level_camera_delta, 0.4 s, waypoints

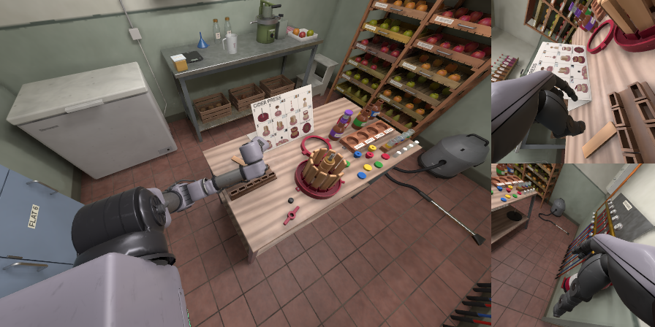R 427 287 -374, 0 100 0, 91 0 42, 96, tips 15 -12 123, 26 105 124, 5 106 125, -16 106 122, -40 102 103. L 60 635 519, -20 93 32, -64 13 -76, 26, tips 15 -18 124, 23 -75 126, 5 -43 74, -11 -40 66, -27 -38 59. Base. Head 65 54. Camera 789, 0 81 59, 100 0 0

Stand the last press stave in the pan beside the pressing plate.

R500500500500500500500 L388549574491482497501t500500500i500500500m500500499r500500500l500500500 B500500500
